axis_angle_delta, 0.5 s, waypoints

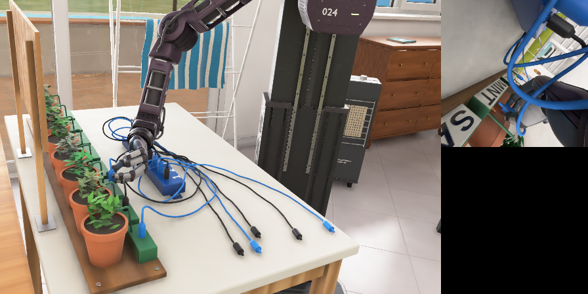R 356 -505 71, 74 -65 -17, 64 76 -9, 9, tips 13 28 105, 20 51 106, 5 50 106, -8 36 48, -18 35 44. Base. Camera 1209 -298 536, -92 3 -40, -1 100 9

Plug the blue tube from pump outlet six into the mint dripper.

position: -0.5 1.0 0.1; rotation: 0.75 0.62 -0.24 18.5; gripper: 0.0; thumb: 0.0 0.7 -0.2; index: -0.1 -0.4 -0.1; middle: 0.0 -0.4 -0.1; ring: 0.0 -0.1 0.2; little: 0.0 0.0 0.2
base: 0.0 0.0 0.0
